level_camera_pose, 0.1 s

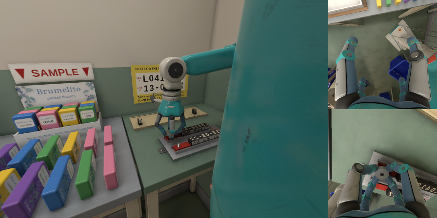R 24 241 375, 0 100 0, 100 0 3, 24, tips 0 -20 121, 19 0 121, 0 17 121, -18 0 121. L -351 -62 -95, 0 100 0, 50 0 86, 126, tips 0 73 123, 73 0 123, 0 -73 123, -73 0 123. Base. Head -60 22. Camera 284, 0 37 93, 100 0 0
R506560344500600500600500503024t500500500i500500500m500500500r500500500 L412485226500600500550500586126t500500500i500500500m500500500r500500500 B500500500 E500500

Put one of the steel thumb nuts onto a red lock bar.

R506560344500600500599500484008t501523486i470495479m504480488r523495486
